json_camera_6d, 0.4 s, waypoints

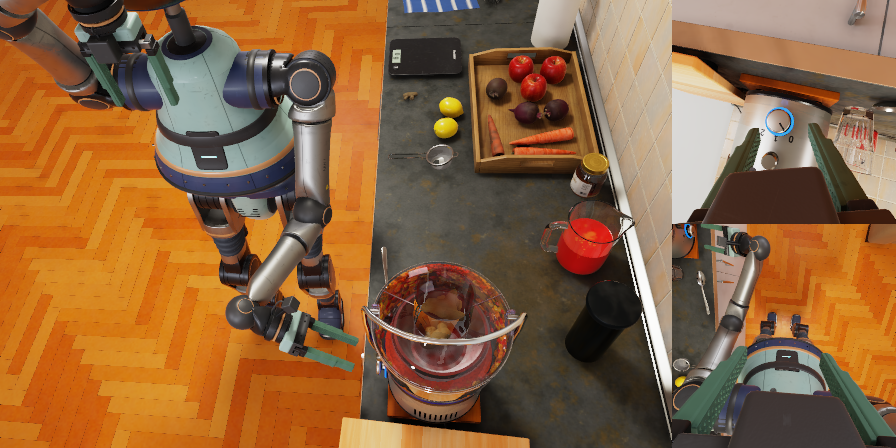R -300 -199 848, 11 56 82, -99 -2 14, 80. L 28 258 1081, 92 37 11, 16 -61 77, 52. Camera 1119, -11 -56 -82
{"right": {"position": [-0.300, -0.199, 0.848], "rotation": [-0.094, 0.829, -0.552, -0.990, -0.019, 0.141], "gripper": 0.080}, "left": {"position": [0.028, 0.258, 1.081], "rotation": [-0.354, 0.694, 0.627, 0.161, -0.615, 0.772], "gripper": 0.052}}

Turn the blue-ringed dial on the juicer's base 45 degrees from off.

{"right": {"position": [-0.299, -0.200, 0.848], "rotation": [-0.094, 0.829, -0.552, -0.990, -0.019, 0.141], "gripper": 0.080}, "left": {"position": [0.083, 0.281, 1.079], "rotation": [-0.355, 0.695, 0.626, 0.160, -0.614, 0.773], "gripper": 0.052}}
